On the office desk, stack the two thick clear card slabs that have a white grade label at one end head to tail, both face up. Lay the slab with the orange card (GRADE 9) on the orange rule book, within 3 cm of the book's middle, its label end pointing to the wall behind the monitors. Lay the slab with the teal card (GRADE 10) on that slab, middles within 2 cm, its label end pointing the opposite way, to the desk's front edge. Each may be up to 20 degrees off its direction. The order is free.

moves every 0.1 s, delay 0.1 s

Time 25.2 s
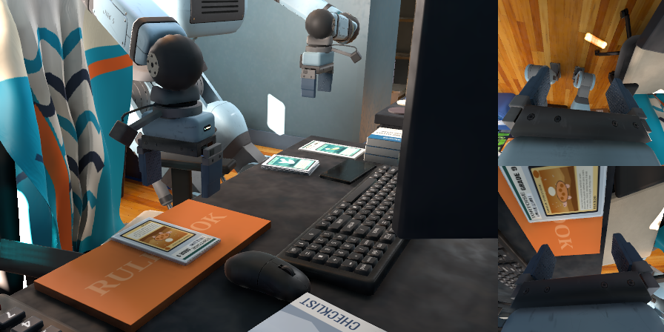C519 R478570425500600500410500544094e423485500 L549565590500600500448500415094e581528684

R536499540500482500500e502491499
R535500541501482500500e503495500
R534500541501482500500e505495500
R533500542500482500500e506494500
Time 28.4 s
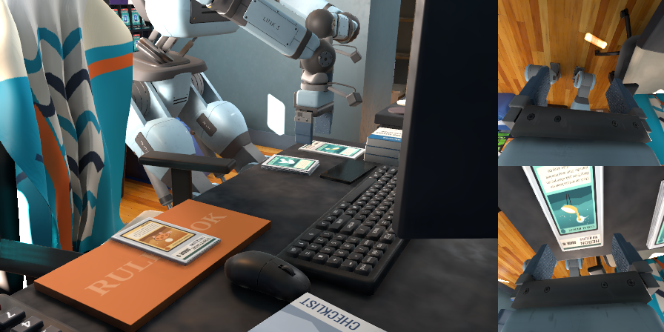C519 R540581530499600500448500414094e459482506 L549565590500600500448500415094e582527684

R500508501
R500505500
R501502500
hold
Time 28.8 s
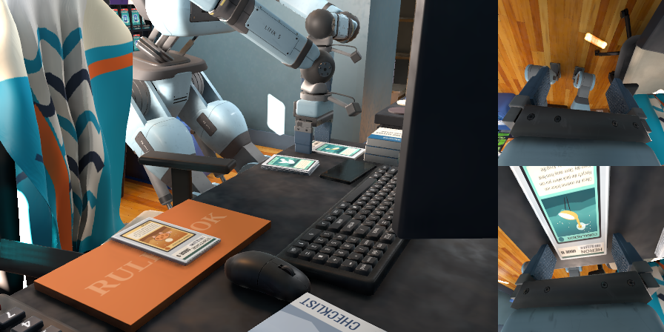C519 R540586531500600500448500414094e460484506 L549566590500600500448500415094e581527684

R500500500500500500460
R500500500500500500460
R500500500500500500460
R500500500500500500460
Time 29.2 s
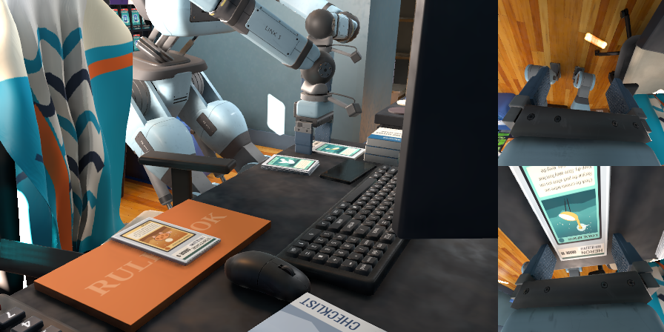C519 R540586531500600500448500414086e460484506 L549566590500600500448500415094e581527684

R500500500500500500490
R500500500500500500490
R500498500500500500490
R500492500
R500484500
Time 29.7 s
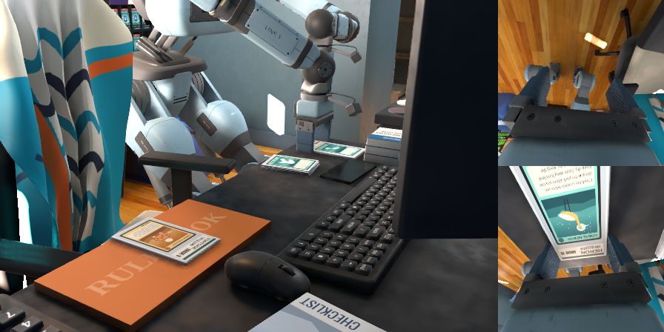C519 R540585531499600500448500414079e460484506 L549566590500600500448500415094e581527684

R500472500
R500465500e491481497 Le501500500
R500467500e493481498
R500476500500500500500
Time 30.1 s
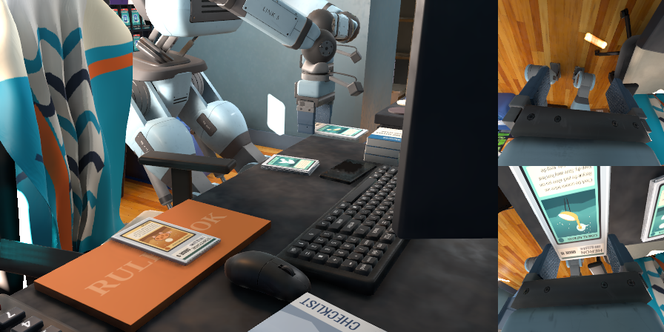C519 R540573531500600500448500414079e457478505 L548566590500600500448500415094e582527684

R500487500
hold
hold
hold
hold
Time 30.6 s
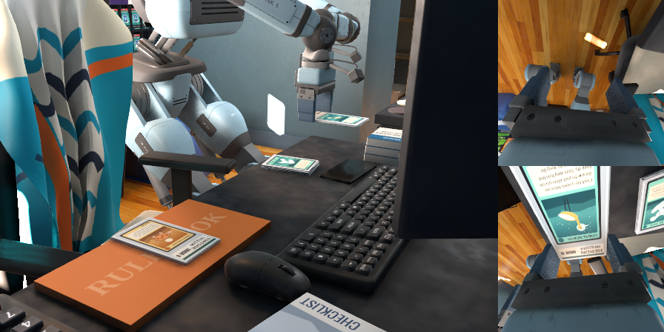C519 R540568531500600500448500414079e455475505 L549565590500600500448500415094e582528684

R497500489
R493500477
R489500464
R487500455e479500495
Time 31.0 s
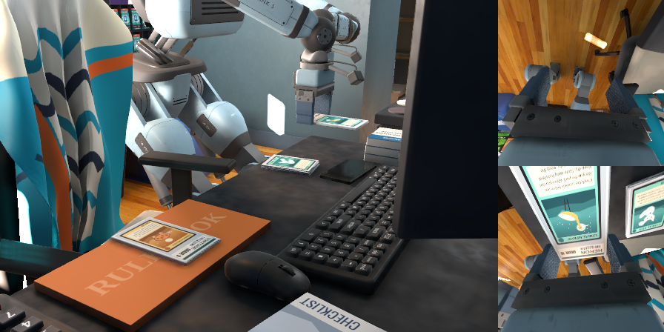C519 R538568524500600500448500414079e453476504 L549566590500600500448500415094e582528684

R485499450e481498496
R485499448e480501496
R485500448e482504497 Le498502500
R484500448e485501498
